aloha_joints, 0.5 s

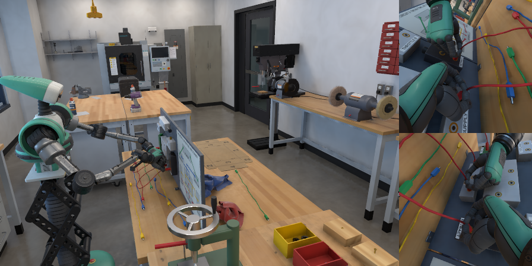R joints 38 34 -41 89 51 -45 -61, 613 -128 117, 67 -14 -73, 20 98 0, 0, tips 17 39 107, 19 51 108, 6 45 62, -10 43 56, -22 42 51. L joints 55 25 -66 67 98 -31 -74, 613 -1 85, 46 -24 -86, -14 93 -33, 0, tips 18 -38 106, 19 -50 108, 7 -45 63, -10 -43 56, -22 -41 50. Torso joints 382. Base. Camera 374 -1691 854, 27 91 -31, 96 -29 -4
[0.961, 0.440, -1.146, 1.175, 1.705, -0.537, -1.284, 0.00, 0.018, -0.038, 0.106, 0.019, -0.050, 0.108, 0.007, -0.045, 0.063, -0.010, -0.043, 0.056, -0.022, -0.041, 0.050, 0.667, 0.587, -0.717, 1.562, 0.889, -0.785, -1.066, 0.00, 0.017, 0.039, 0.107, 0.019, 0.051, 0.108, 0.006, 0.045, 0.062, -0.010, 0.043, 0.056, -0.022, 0.042, 0.051, 0.382, 0.000, 0.000, 0.000]

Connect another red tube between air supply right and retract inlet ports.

[0.970, 0.470, -1.153, 1.223, 1.686, -0.540, -1.239, 0.10, 0.017, -0.029, 0.107, 0.018, -0.064, 0.107, 0.006, -0.044, 0.071, -0.010, -0.041, 0.065, -0.021, -0.039, 0.058, 0.672, 0.593, -0.713, 1.589, 0.883, -0.808, -1.045, 0.09, 0.018, 0.031, 0.107, 0.018, 0.064, 0.108, 0.006, 0.044, 0.071, -0.010, 0.041, 0.065, -0.021, 0.040, 0.057, 0.382, 0.000, 0.000, 0.000]
